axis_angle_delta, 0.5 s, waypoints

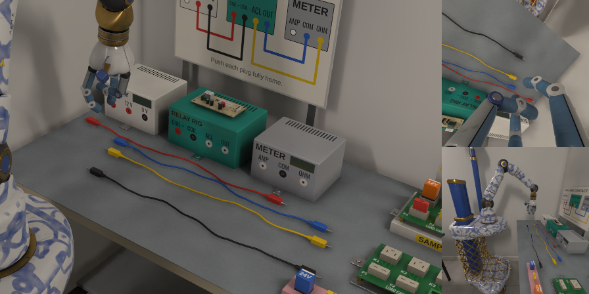R 486 114 166, -1 10 -99, 1 99 10, 33, tips 0 26 108, 20 12 147, -20 12 147. Base. Camera -469 -754 863, 72 45 -53, 55 -83 6

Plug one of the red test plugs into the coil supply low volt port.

position: 8.9 13.7 -9.0; rotation: 0.99 -0.17 0.01 3.6; gripper: 3.2; thumb: 0.0 0.0 0.0; index: 0.0 0.0 0.0; middle: 0.0 0.0 0.0
base: 0.0 0.0 0.0
